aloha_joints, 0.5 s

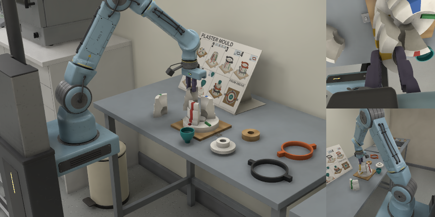R joints 8 26 -20 108 -4 57 -51, 491 -184 1013, -1 0 -100, 5 -100 0, 20. Torso joints 534. Base. Camera -694 -1514 1714, 56 72 -41, 78 -63 -4
[0.142, 0.456, -0.345, 1.880, -0.065, 0.989, -0.898, 0.27, 0.534, 0.000, 0.000, 0.000]

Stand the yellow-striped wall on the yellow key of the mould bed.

[0.145, 0.478, -0.338, 1.903, -0.035, 0.929, -0.886, 0.00, 0.534, 0.000, 0.000, 0.000]
